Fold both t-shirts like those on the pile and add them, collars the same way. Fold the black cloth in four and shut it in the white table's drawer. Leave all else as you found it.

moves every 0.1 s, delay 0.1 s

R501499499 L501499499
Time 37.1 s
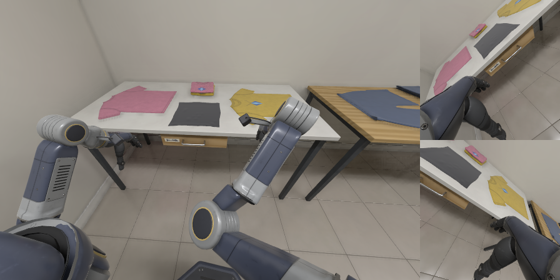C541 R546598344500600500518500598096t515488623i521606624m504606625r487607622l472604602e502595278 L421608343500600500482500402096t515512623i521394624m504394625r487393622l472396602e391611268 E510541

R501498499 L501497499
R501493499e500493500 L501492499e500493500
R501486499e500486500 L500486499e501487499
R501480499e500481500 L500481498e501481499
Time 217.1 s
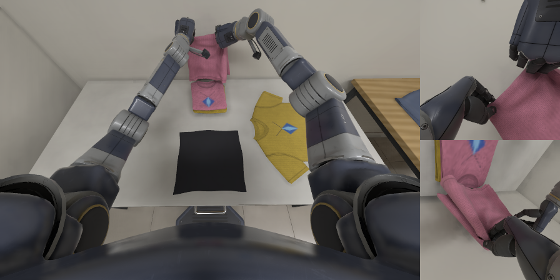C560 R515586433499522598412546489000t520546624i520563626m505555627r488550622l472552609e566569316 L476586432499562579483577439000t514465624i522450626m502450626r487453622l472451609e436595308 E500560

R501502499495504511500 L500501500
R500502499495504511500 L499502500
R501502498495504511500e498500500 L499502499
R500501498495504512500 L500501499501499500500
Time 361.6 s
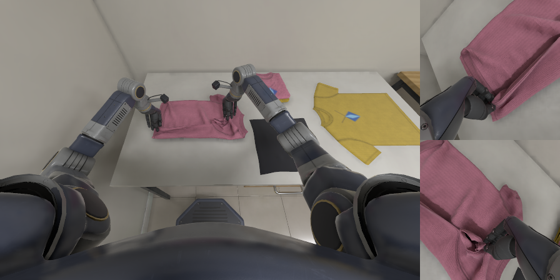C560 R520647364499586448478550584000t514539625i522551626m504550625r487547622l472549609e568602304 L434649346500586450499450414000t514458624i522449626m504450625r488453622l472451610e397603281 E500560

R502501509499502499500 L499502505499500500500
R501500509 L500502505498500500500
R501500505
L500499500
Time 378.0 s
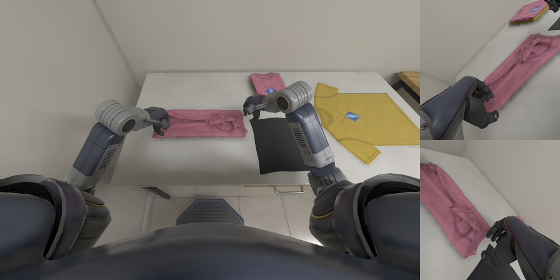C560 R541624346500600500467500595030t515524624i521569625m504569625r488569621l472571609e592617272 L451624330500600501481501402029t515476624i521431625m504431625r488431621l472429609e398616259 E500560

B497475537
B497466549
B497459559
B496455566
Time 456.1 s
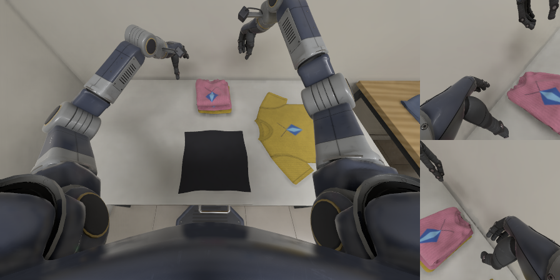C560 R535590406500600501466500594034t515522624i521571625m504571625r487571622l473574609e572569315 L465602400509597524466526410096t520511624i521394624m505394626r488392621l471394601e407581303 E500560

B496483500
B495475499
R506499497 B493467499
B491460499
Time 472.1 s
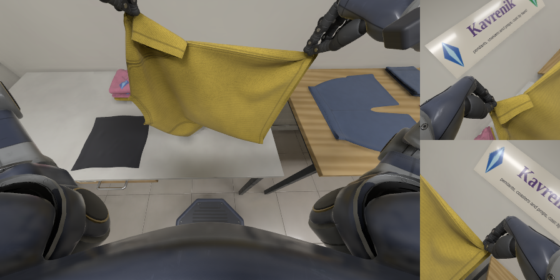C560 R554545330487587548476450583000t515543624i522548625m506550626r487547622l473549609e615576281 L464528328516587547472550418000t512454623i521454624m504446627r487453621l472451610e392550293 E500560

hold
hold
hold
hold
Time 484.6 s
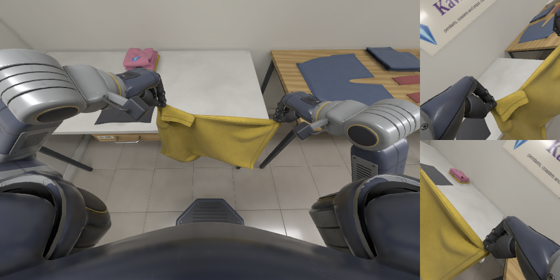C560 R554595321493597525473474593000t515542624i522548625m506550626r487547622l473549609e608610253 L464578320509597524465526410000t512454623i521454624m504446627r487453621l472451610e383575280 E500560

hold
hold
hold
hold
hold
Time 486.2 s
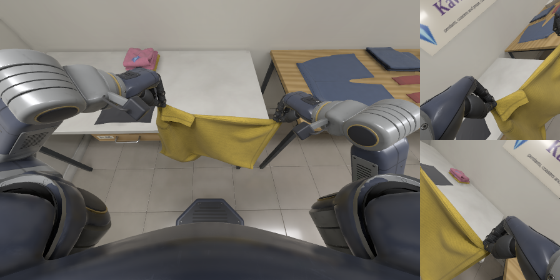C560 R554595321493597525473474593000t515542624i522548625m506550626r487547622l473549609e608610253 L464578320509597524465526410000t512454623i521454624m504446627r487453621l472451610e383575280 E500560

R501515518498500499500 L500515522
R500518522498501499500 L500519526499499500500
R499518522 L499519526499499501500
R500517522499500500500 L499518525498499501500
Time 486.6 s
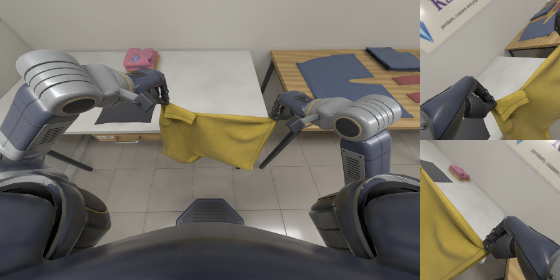C560 R554600328494597522474477594000t515542624i522548625m506550626r487547622l473549609e606612255 L464583327509597522466524409000t512453623i521454624m504446627r487453621l472451610e384580280 E500560

R500517521498500499500 L500517524e505508502
R500517521 L500517525499499500500e504507502
R500517521499501500500 L500518525499499500500e505507503
R500517521499501500500 L500518525499499501500
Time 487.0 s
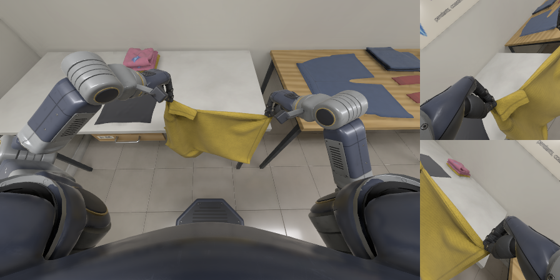C560 R554608338495598520474479594000t515542624i522548625m506550626r487547622l473549609e603614257 L464592339507598519467521408000t512453623i521454624m504446627r487453621l472451610e386584281 E500560

R500517521499500499500 L500517525499499501500
R500517521498500499500e499498510 L500517525
R500516521e499497511 L499518525499499500500
R500514519499501500500e498497511 L499518524498499501500
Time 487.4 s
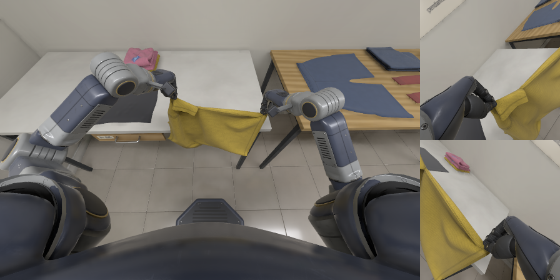C560 R554617347495598517474483595000t515542624i522548625m506550626r487547622l473549609e601614261 L464600350506598517467518407000t512453623i521454624m504446627r487453621l472451610e389588283 E500560

R499513517498501499500 L500517522498499501500
R500512516497501499500 L500517522498499501500
R500512516497501499500 L500517523497499501500
R500511516497501499500 L500517523497499501500
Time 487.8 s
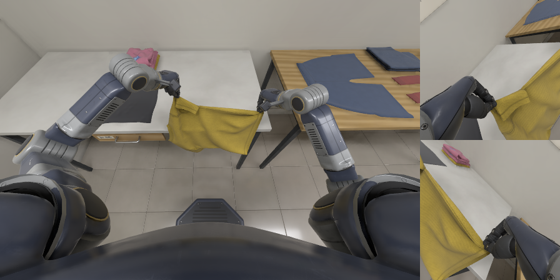C560 R554623356497599513475486596000t515542624i522548625m506550626r487547622l473549609e601613266 L463608361504599513468514406000t512453622i521454624m504446627r487453621l472451610e392589287 E500560

R500512516497501499500 L500517522498500501500
R499512515498501500500 L500518522498500501500e510499511
R499511515498500500500 L499518522497499501500e510497512
R500511516497500499500 L499517523497499501500e512498512
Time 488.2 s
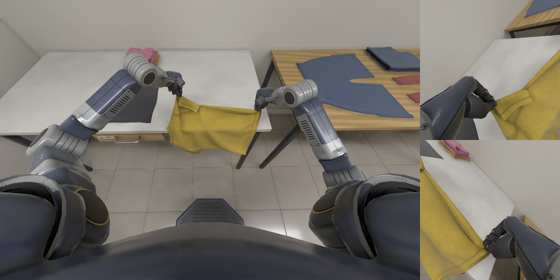C560 R554629363498600508476491597000t515542624i522548625m506550626r487547622l473549609e599611272 L463617371503600508468509406000t512453622i521454624m504446627r487453621l472451610e397589291 E500560

R500512516497501499500 L500517523498499501500e514500512
R499512516498501499500 L500517523498499501500e515500512
R500512516498501499500 L500517522498499501500e516499513
R500512516497501499500 L500517522498499501500e517498514
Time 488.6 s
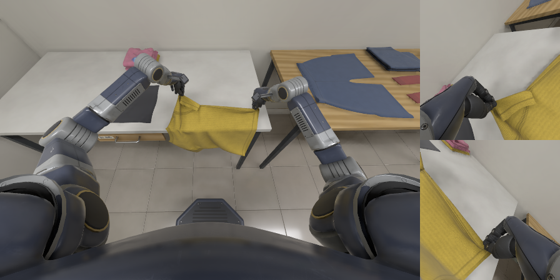C560 R554634370499600504477496597000t515542624i522548625m506550626r487547622l473549609e598609278 L463625382501600503470504405000t512453622i521454624m504446627r487453621l472451610e403589297 E500560

R500511514497501499500 L499516521498499501500
R500506509 L499509513
L500502503500500500500
hold
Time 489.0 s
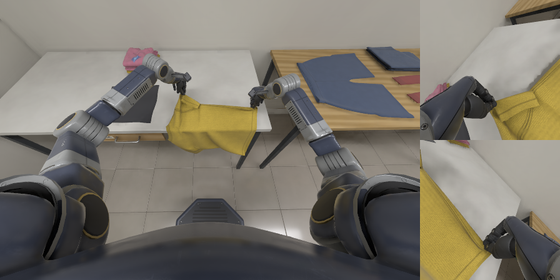C560 R554639376500600499478501598000t515542624i522548625m506550626r487547622l473549609e595606283 L463631390500600500471500404000t512453622i521454624m504446627r487453621l472451610e409588301 E500560

hold
hold
hold
hold
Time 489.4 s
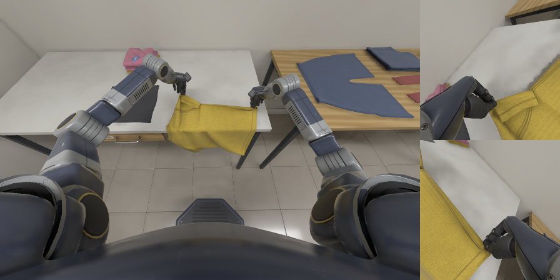C560 R554639376500600500478500598000t515542624i522548625m506550626r487547622l473549609e596607284 L463631390500600500471500404000t512453622i521454624m504446627r487453621l472451610e409588302 E500560

hold
hold
hold
hold
hold
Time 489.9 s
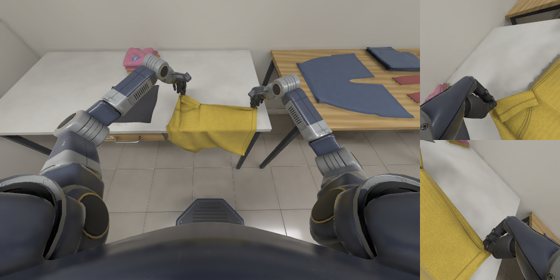C560 R554639376500600500478500598000t515542624i522548625m506550626r487547622l473549609e595607283 L463631390500600500471500404000t512453622i521454624m504446627r487453621l472451610e409588302 E500560

hold
B503500500
B511500500
B520500500
B528500500
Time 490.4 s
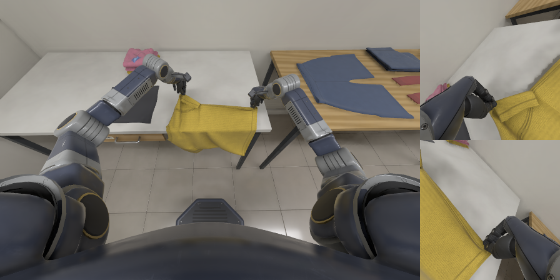C560 R554638377500600500478500598000t515542624i522548625m506550626r487547622l473549609e595607285 L463631391500600501471500404000t512453622i521454624m504446627r487453621l472451610e409588303 E500560

B536500500
B542500500
B547500500
B550500500
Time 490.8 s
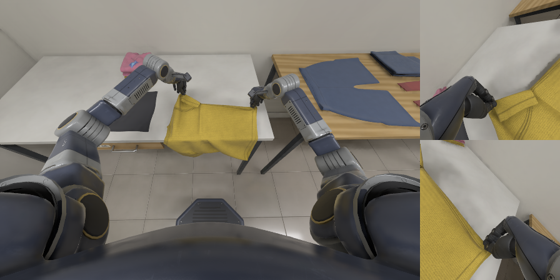C560 R554639377500600500478500598000t515542624i522548625m506550626r487547622l473549609e595606284 L463631391500600500471500404000t512453622i521454624m504446627r487453621l472451610e409588302 E500560

B552500501
B551500501
B550500500
B547500500
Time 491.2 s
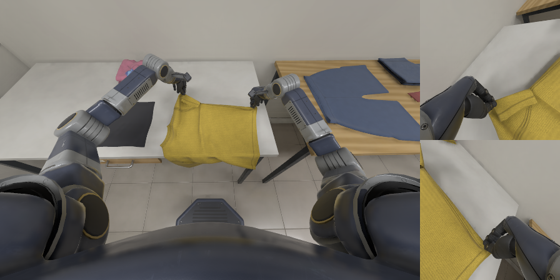C560 R554639376500600500478500598000t515542624i522548625m506550626r487547622l473549609e595606283 L463632390500600500471500404000t512453622i521454624m504446627r487453621l472451610e409588301 E500560

B543500500
B536500500
B529500500
B521500500
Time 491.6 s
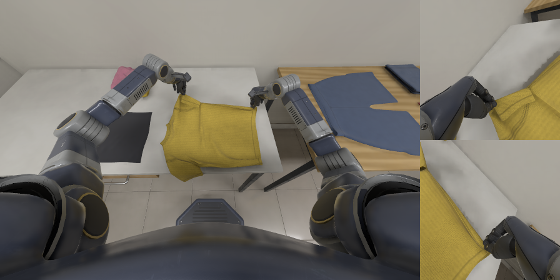C560 R554639376500600500478500598000t515542624i522548625m506550626r487547622l473549609e596606282 L463632390500600500471500404000t512453622i521454624m504446627r487453621l472451610e409588300 E500560

B513500500
hold
hold
B500500500
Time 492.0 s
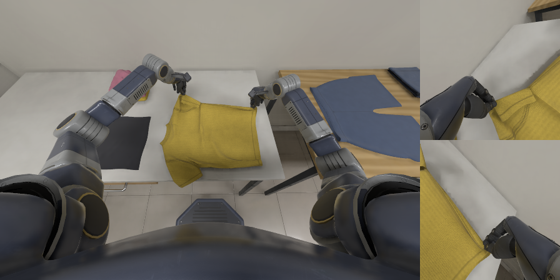C560 R554639375500600500478500598000t515542624i522548625m506550626r487547622l473549609e596607282 L463631389500600500471500404000t512453622i521454624m504446627r487453621l472451610e409588300 E500560

hold
hold
hold
hold
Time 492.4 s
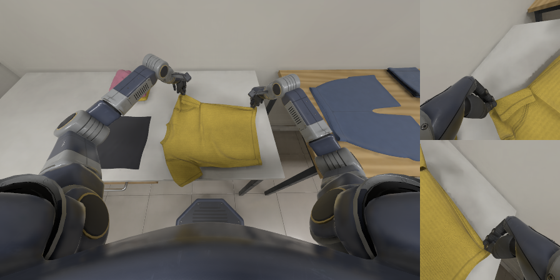C560 R554639376500600500478500598000t515542624i522548625m506550626r487547622l473549609e595607283 L463631390500600500471500404000t512453622i521454624m504446627r487453621l472451610e409588302 E500560

hold
hold
hold
hold
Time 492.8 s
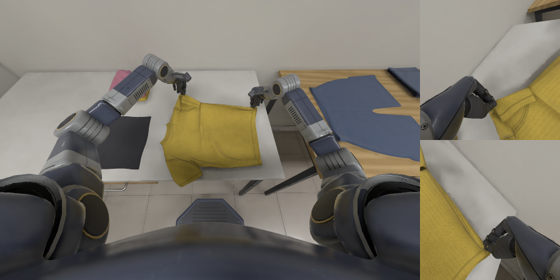C560 R554639376500600500478500598000t515542624i522548625m506550626r487547622l473549609e595607284 L463631390500600500471500404000t512453622i521454624m504446627r487453621l472451610e409588302 E500560

R499500507501500500500 L499500507502500499500
R498500515502500500500 L498500515505500499500
R498500519502500501500 L498500518505500499500
R499500519503500501500 L498501518505500498500
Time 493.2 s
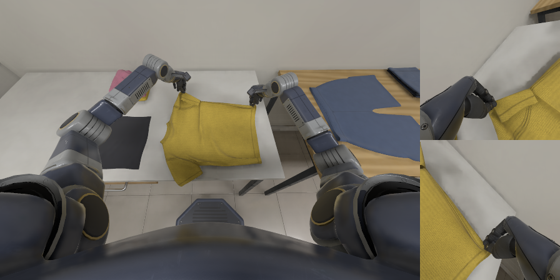C560 R553639381500600502478499597000t515542624i522548625m506550626r487547622l473549609e594606286 L462632395501600504470504405000t512453622i521454624m504446627r487453621l472451610e410588302 E500560

R499501518 L497500517506500498500
R498501518503500500500 L497500517506500498500
R498500518503500501500 L497500517506500498500
R499500518503500501500 L498501517506500499500
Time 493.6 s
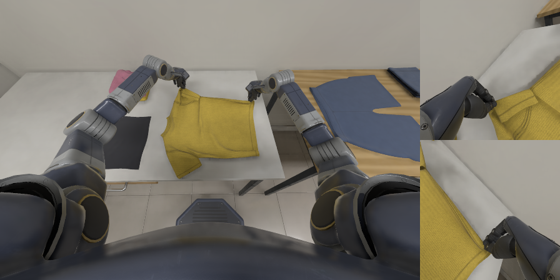C560 R552640390499600505478495597000t515542624i522548625m506550626r487547622l473549609e591604290 L461632403504599512471513405000t512453622i521454624m504446627r487453621l472451610e413589303 E500560

R498500518503500500500 L498500518505500499500
R498500517503500500500 L498500516505499498500
R499500510 L499500509
L499499502
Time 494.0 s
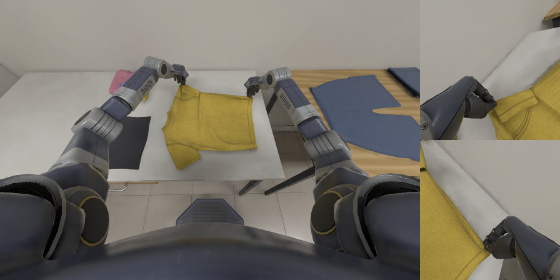C560 R552640398498600509478491597000t515542624i522548625m506550626r487547622l473549609e588601295 L461633411506598519471520406000t512453622i521454624m504446627r487453621l472451610e417589305 E500560

L500498499501500500500
hold
hold
hold
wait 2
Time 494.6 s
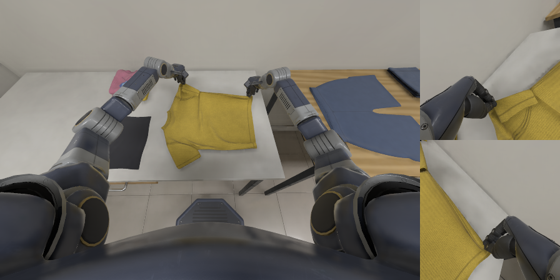C560 R552640398498600509478491597000t515542624i522548625m506550626r487547622l473549609e587601295 L461633412506598520472521406000t512453622i521454624m504446627r487453621l472451610e417589305 E500560

R500505499499500500500 L500506496498500501500
R499511499498500500500 L500513495496500501500e505498503
R499514499497500500500e496498505 L501516494496501501500
R499513499e497497505 L500513493496501502500
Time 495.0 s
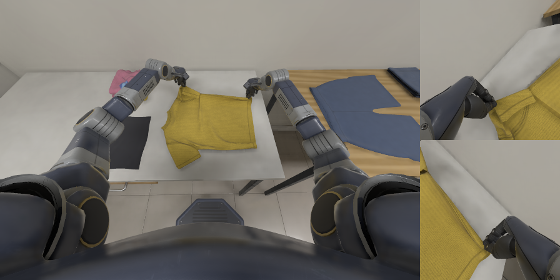C560 R551644398498600507478493597000t515542624i522548625m506550626r487547622l473549609e587601296 L461636411505599516471517406000t512453622i521454624m504446627r487453621l472451610e418589306 E500560

R500506496498501499500e498499501 L501504486495500502500
R500500491 L501494479494499502500
R500497489498500500500 L500490475494500502500
R500497489 L500489475494500502500
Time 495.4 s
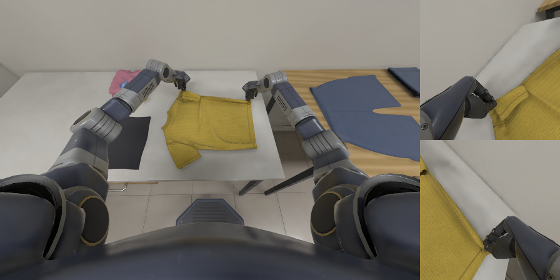C560 R551646396499600504478496598000t515542624i522548625m506550626r487547622l473549609e587601295 L461638404502600508471509405000t512453622i521454624m504446627r487453621l472451610e416589305 E500560

R499497490498500500500 L500490476494500502500
R500497491498500499500 L501490477494500502500
R500497491498500499500 L501490476494500502500
R500498490 L501490476494500502500
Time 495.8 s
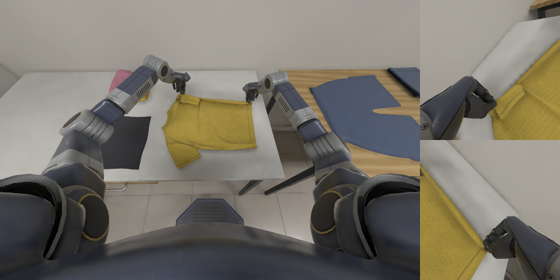C560 R552645392500600501478499598000t515542624i522548625m506550626r487547622l473549609e588602294 L461633393499600500471500404000t512453622i521454624m504446627r487453621l472451610e411589303 E500560

R499498490499500500500 L500495477493500502500e494494499
R499500491 L501501478493500502500
R500501491 L501504479494500501500
R500501491 L500505479494500501500
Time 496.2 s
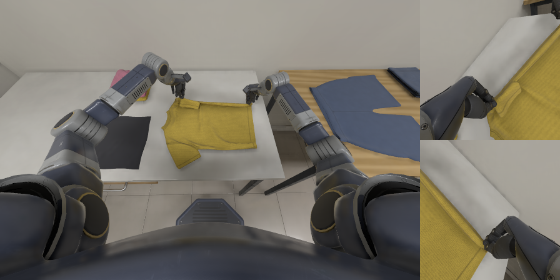C560 R551645388500600500478500598000t515542624i522548625m506550626r487547622l473549609e589604292 L462632383497599490471490405000t512453622i521454624m504446627r487453621l472451610e408587301 E500560

R500500491 L500505479493500502500
R499500491 L501505479493500502500
R500501491 L501504479494501502500
R500501491 L500504479494500502500e497499498
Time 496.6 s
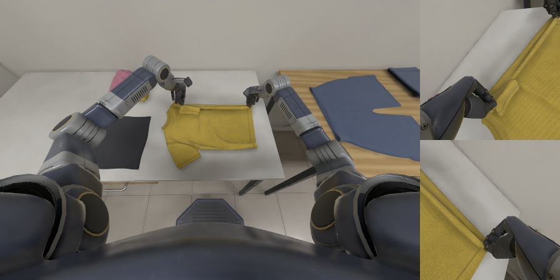C560 R551646384500600500478500598000t515542624i522548625m506550626r487547622l473549609e590606289 L462635374494598481471480406000t512453622i521454624m504446627r487453621l472451610e406588300 E500560

R500502492 L500506481495500501500e497500498
R499503493 L500508483497500501500
R500504493 L500510484497500501500
R500503493 L501510484496500501500
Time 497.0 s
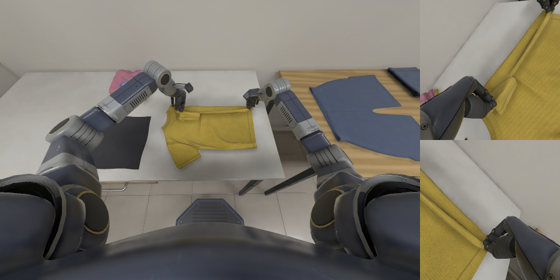C560 R551647382500600500478500598000t515542624i522548625m506550626r487547622l473549609e591608287 L462638366492597475472474408000t512453622i521454624m504446627r487453621l472451610e405589298 E500560

R500503493 L501509484497500501500
R500504493 L500509485497500501500
R500503495e502500498 L499509490
R500502497e502498500 L500508497
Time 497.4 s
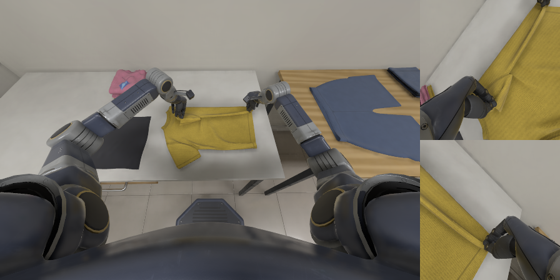C560 R551649379500600500478500598000t515542624i522548625m506550626r487547622l473549609e591610284 L462642360491595470472469409000t512453622i521454624m504446627r487453621l472451610e404592296 E500560

R500502499 L500508500
R500502499 L500509500
R500502498 L500509500
R500501498 L500508500
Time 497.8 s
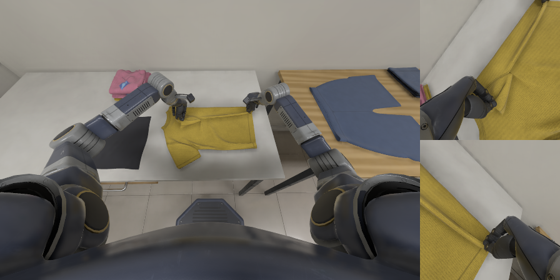C560 R551650379500600499478501598000t515542624i522548625m506550626r487547622l473549609e592610283 L462647360491595470472469409000t512453622i521454624m504446627r487453621l472451610e404594295 E500560

L500504500
R500500499
hold
hold
hold
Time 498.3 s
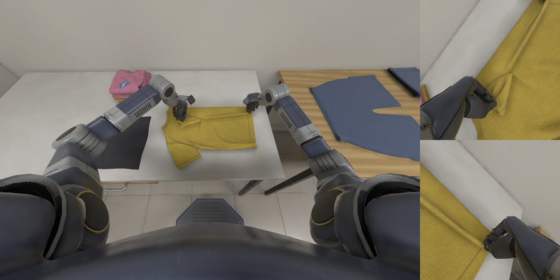C560 R551651378500600500478500598000t515542624i522548625m506550626r487547622l473549609e592610283 L462648360491595470472469409000t512453622i521454624m504446627r487453621l472451610e405595295 E500560

L499497501498500501500
R499500500 L498495504495500502500
R499500500501499500500 L498494505494500502500
R500500500 L498495504494500502500
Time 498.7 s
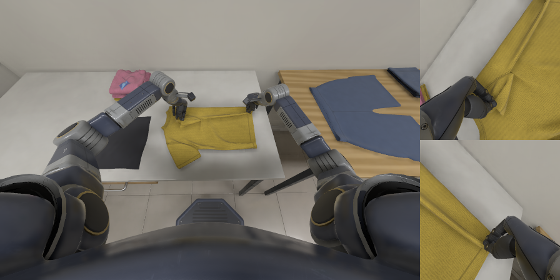C560 R551651379500600500478500598000t515542624i522548625m506550626r487547622l473549609e592610284 L462647361489593465473464411000t512453622i521454624m504446627r487453621l472451610e406593297 E500560

R500500500 L499498504
L498502504
R499500499 L498505504
R500500499 L498506504
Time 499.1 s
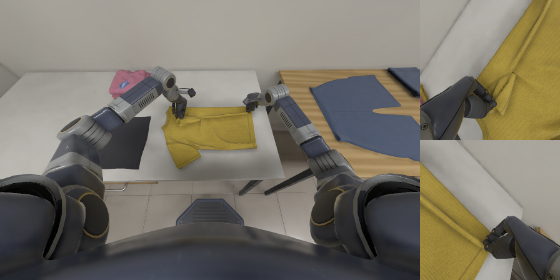C560 R551651379500600500477500597000t515542624i522548625m506550626r487547622l473549609e592610283 L461647363488592462473460412000t512453622i521454624m504446627r487453621l472451610e409591300 E500560

L499506504e503498503
R500500499 L499505503
L499502502
hold
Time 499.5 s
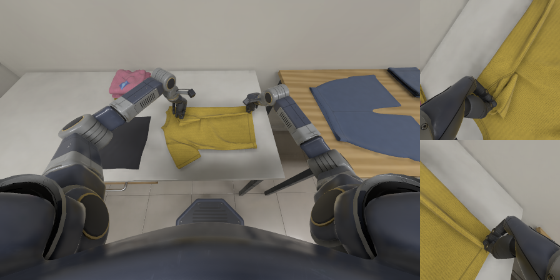C560 R551651379500600500477500597000t515542624i522548625m506550626r487547622l473549609e592610283 L460649365488592462473460413000t512453622i521454624m504446627r487453621l472451610e410591301 E500560

hold
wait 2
R500499498t504530484i497485492m499492495r500502500l499502500 L499499497502500499500t507476487i498513494m501511494r500498501l500498500
R500499497t502512494i499499499m499502498r499511501l499507501 L499498496503500499500t505494496i500499499m500501496r500492501l499492501
R500499496t500489500i499515501m499511500r499519500l499516501 L499498495504500499500t503516502i500484502m500489500r499482501l499482500
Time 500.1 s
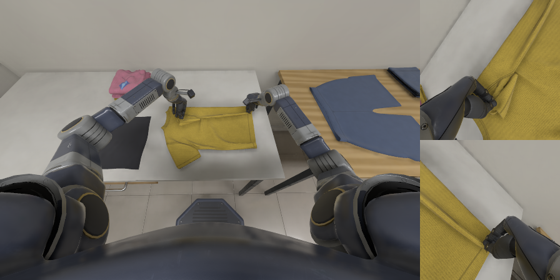C560 R551651379500600500477500597000t515544624i522549625m505551626r487548622l472550609e592610283 L460649365489592463473462412000t512453622i521454624m504445627r487452622l472450610e409591300 E500560

R501499496t500479501i499518500m499516500r500515500l501516500 L499498495504500498500t503523502i500477502m500486499r500480500l500482500
R501499496i500514500m499514500r501507499l501513499 L499499496504500498500t504521502i501482501m500487500l501489499
R500499496t500489501i500509500m500509500r501507499l501507499 L499498496504500499500t501511501i500489499m500494499l501493499
R500498496m500503500l500505500 L499498496504500499500
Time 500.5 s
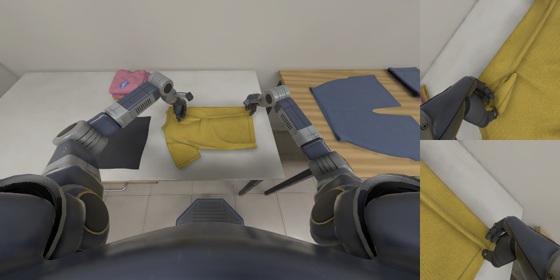C560 R551651377500600500477500597028t514525625i521567625m504568625r487565622l473569609e592611282 L460649364491595470472468409028t515475624i522433626m504431625r487431622l472431609e405594296 E500560

R501497496 L499497496505500498500
R501491496500501500500 L500492495505501498500
R500484495 L500486495505502498500
R500480495 L499483496506501498500
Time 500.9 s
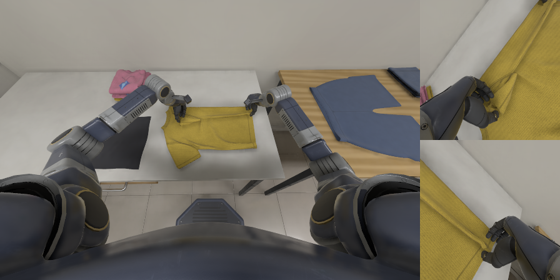C560 R552649376500600500478500598030t515524625i521569626m504569625r488570621l473572609e593611281 L460646362493597476470475408029t515476625i521431625m504431625r487431622l472429609e403595293 E500560

R500481495 L500482495506501498500
R500481495 L500482495505502498500e492496495
R500482494 L499484494505502499500
R499488485500499500500 L499489484504502499500
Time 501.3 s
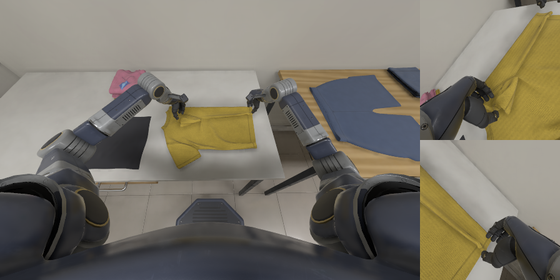C560 R552640374500600500478500598030t515524625i521569626m504569625r488570621l473572609e594609282 L460639361495599485468484407030t515476625i521431625m504431625r487431622l472429609e399595290 E500560

R498495476e506504487 L499495474503503499500
R497498471 L499497470502503499500
R497498471500499500500 L499497469502503499500
R498498472 L499497470502503499500e489506478
